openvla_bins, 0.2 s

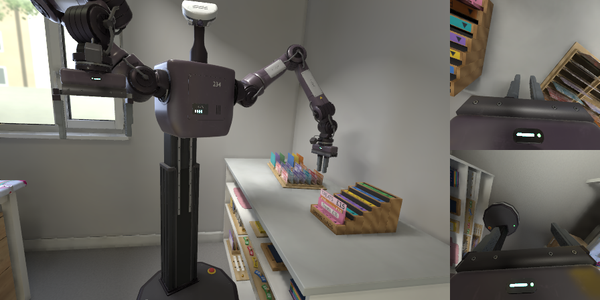R -271 -39 470, -5 98 19, -81 8 -58, 110. L 467 95 1065, -4 98 19, -42 -19 89, 20. Base. Camera 1198, 4 -98 -19

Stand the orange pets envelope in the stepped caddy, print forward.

128 128 128 128 128 128 255 134 124 150 126 157 134 46 128 128 128
